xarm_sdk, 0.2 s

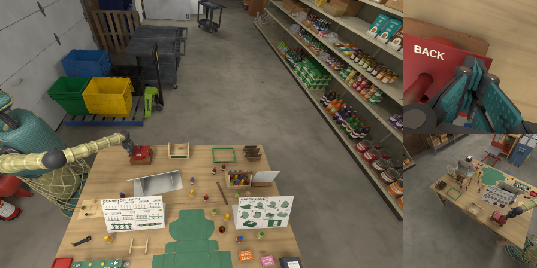R 729 209 168, 0 0 -100, -97 -24 0, 0. Base. Camera 1469 -595 1518, -9 66 -75, 98 20 6
arm.set_servo_cartesian([729.0, 208.8, 168.2, 179.9, 0.2, -76.4])
arm.set_gripper_position(0)
base.move(0.0, 0.0, 0.0)

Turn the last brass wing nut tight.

arm.set_servo_cartesian([704.2, 203.0, 167.9, 179.7, -0.1, -76.4])
base.move(0.1, 0.0, 0.0)
